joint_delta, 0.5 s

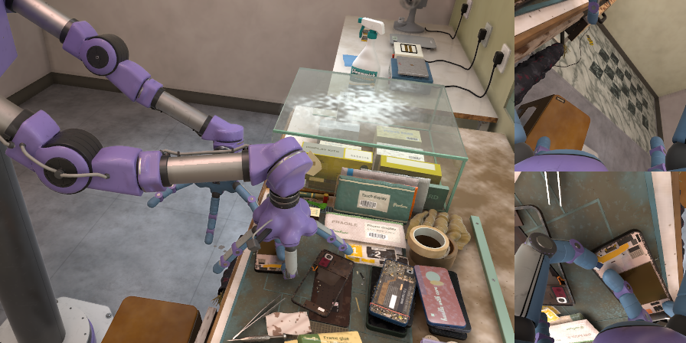R joints 47 12 49 45 -112 -62, 740 -401 9, 7 -1 -100, -1 100 -1, 17, tips 0 -19 162, 146 0 158, 0 19 162, -146 0 157. L joints 52 -19 10 91 -97 99, 576 -233 20, -31 -90 -31, -5 -31 95, 195, tips 0 137 159, 139 0 161, 0 -138 162, -138 0 162. Camera 539 -1075 725, 16 81 -56, 99 -16 4

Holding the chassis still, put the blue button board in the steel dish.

R500500497501502499486t500508501i500500500m500493501r500500500 L502500496500500507500t500500500i502497498m500500500r500500500
